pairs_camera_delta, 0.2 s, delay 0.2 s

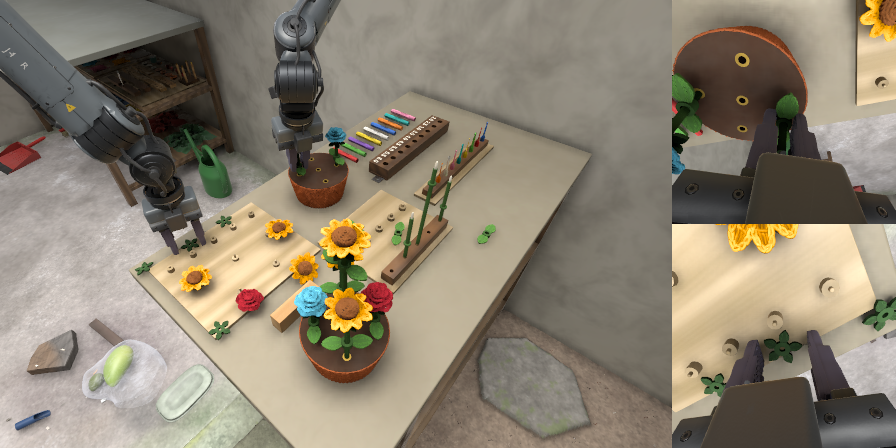R -315 38 786, 2 71 71, -89 33 -30, 46. L -85 -138 833, -7 55 83, -93 28 -26, 17. Base. Camera 601, -2 -70 -71

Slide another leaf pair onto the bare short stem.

R: position x=+0 y=+0 z=+0 grip=-16 | L: position x=+0 y=+0 z=+0 grip=+13 | base forward=+0 left=+0 turn_left=+0.0
